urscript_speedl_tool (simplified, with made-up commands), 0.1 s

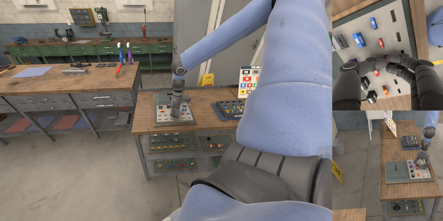R 71 580 639, 0 100 5, -30 5 -95, 0, tips 0 -12 158, 15 9 160, -15 6 159. Base. Head -37 40. Camera 612, 0 65 76, 100 0 0

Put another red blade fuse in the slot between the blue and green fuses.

speedl(in_tool([-0.004, -0.002, -0.006, 0.00, 0.00, 0.00]), a=5)
rq_move(255)
set_thumb([0.000, 0.016, 0.001])
set_index([0.000, 0.000, 0.000])
set_middle([0.000, 0.000, 0.000])
set_base([0.000, 0.000, 0.00])
set_head([0.00, 0.00])
